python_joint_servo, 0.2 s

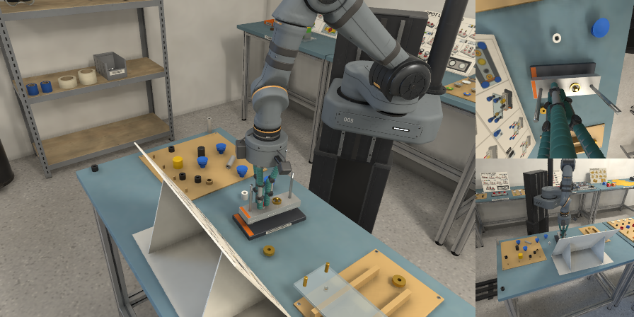R joints -26 84 41 126 -3 14 28, 360 -190 66, 0 0 -100, -100 1 0, 10. Torso joints 868. Base. Camera 1089 20 678, -79 -30 -54, -37 93 2
arm.servo_j([-0.449, 1.470, 0.724, 2.197, -0.060, 0.251, 0.492])
arm.gripper.move(0.010)
torso.move(0.868)
base.move(0.000, 0.000, 0.000)

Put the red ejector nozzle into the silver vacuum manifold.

arm.servo_j([-0.449, 1.469, 0.723, 2.197, -0.063, 0.253, 0.493])
arm.gripper.move(0.022)
